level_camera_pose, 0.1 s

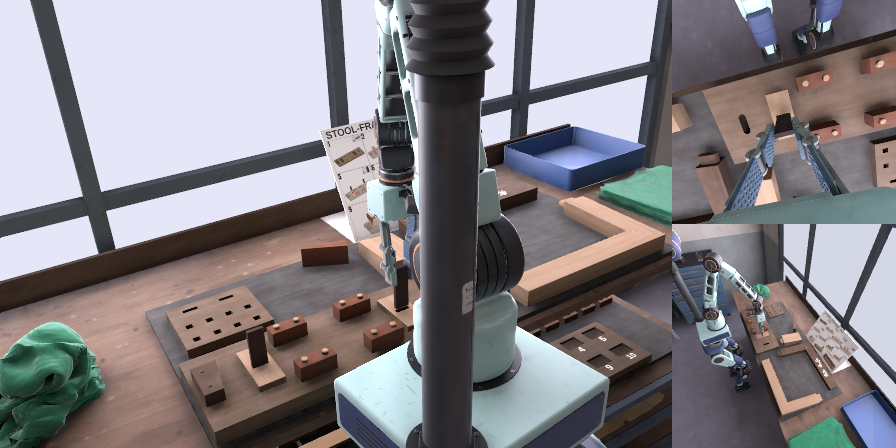R 79 589 1014, 0 100 -1, -87 -1 -49, 29. Base. Camera 731, -3 43 90, 100 7 0
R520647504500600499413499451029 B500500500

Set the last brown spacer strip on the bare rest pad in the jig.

R520649504500600500412500452017
